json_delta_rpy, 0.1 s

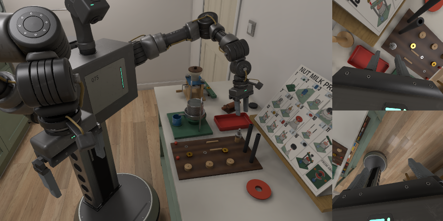R 422 -389 398, 0 0 -100, 0 -100 0, 110. L 598 358 164, 23 -12 -97, -44 -90 0, 42. Base. Camera 752 -565 768, -44 70 -56, 86 52 -2

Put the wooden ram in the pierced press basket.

{"left": {"position": {"x": 10.8, "y": 20.9, "z": -0.3}, "rotation": {"roll": -0.6, "pitch": -1.4, "yaw": 0.7}}}
